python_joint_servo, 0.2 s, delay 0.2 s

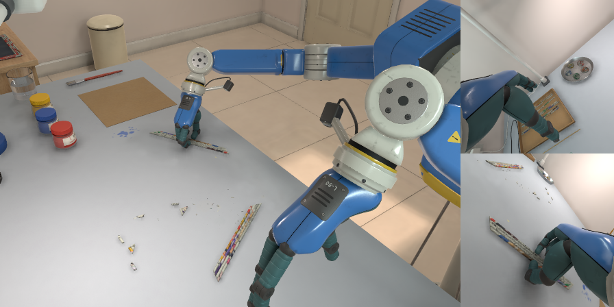R joints -21 65 30 71 99 -74 -67, 347 -668 -3, -1 0 -100, 89 45 0, 11, tips 17 25 107, 19 57 109, 6 45 64. L joints 88 33 -53 91 57 -98 68, 611 -24 279, 0 0 -100, -100 0 0, 96, tips 15 12 123, 21 -106 124, 4 -106 125. Torso joints 491. Camera 878 190 692, -50 -64 -59, -79 61 1
right.servo_j([-0.361, 1.131, 0.527, 1.246, 1.733, -1.297, -1.165])
right.gripper.move(0.011)
right.move_thumb(0.017, 0.025, 0.107)
right.move_index(0.019, 0.057, 0.109)
right.move_middle(0.006, 0.045, 0.064)
left.servo_j([1.534, 0.577, -0.925, 1.592, 0.998, -1.710, 1.179])
left.gripper.move(0.096)
left.move_thumb(0.015, 0.012, 0.123)
left.move_index(0.021, -0.106, 0.124)
left.move_middle(0.004, -0.106, 0.125)
torso.move(0.491)

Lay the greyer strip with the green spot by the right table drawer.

right.servo_j([-0.374, 1.128, 0.544, 1.258, 1.738, -1.294, -1.157])
right.gripper.move(0.026)
right.move_thumb(0.016, 0.018, 0.107)
right.move_index(0.017, 0.073, 0.107)
right.move_middle(0.006, 0.044, 0.070)
left.servo_j([1.535, 0.578, -0.925, 1.593, 0.998, -1.711, 1.179])
